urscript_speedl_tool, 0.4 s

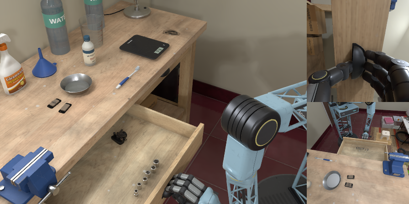R 71 1058 762, -86 -5 50, 4 -100 -3, 17, tips 0 -18 172, 30 23 177, 0 23 177, -30 22 177. Camera 1823, 0 64 77, 100 0 0

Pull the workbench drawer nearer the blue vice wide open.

speedl(in_tool([0.003, 0.000, -0.001, 0.00, 0.00, 0.00]), a=5)
rq_move(252)
set_thumb([0.000, 0.000, 0.000])
set_index([0.000, 0.000, 0.000])
set_middle([0.000, 0.000, 0.000])
set_ring([0.000, 0.000, 0.000])
